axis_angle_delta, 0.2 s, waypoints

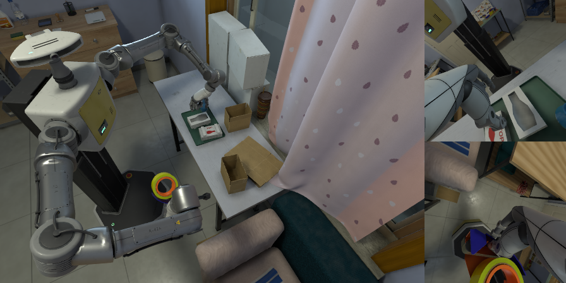R 474 -317 1002, -37 68 -64, -15 -72 -68, 0, tips 17 43 134, 24 56 135, 6 56 134, -11 54 131. L 504 335 910, 0 0 -100, 89 46 0, 48, tips 11 -7 134, 16 -95 135, 6 -47 80, -11 -44 71. Base. Camera 656 -672 1881, -5 61 -79, 100 7 0

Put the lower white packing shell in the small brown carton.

right position: 0.0 0.0 0.0; rotation: 0.91 0.42 0.03 0.1; thumb: -0.2 3.7 -2.0; index: -0.5 -2.3 -1.2; middle: 0.0 -0.4 -0.2; ring: 0.0 -0.4 -0.2
left position: -0.3 0.4 -1.6; rotation: -0.92 -0.23 0.31 0.1; gripper: 4.8; thumb: 0.0 0.0 -0.1; index: 0.0 0.1 0.0; middle: 0.0 0.0 0.0; ring: 0.0 0.0 0.0
base: 0.0 0.0 0.0
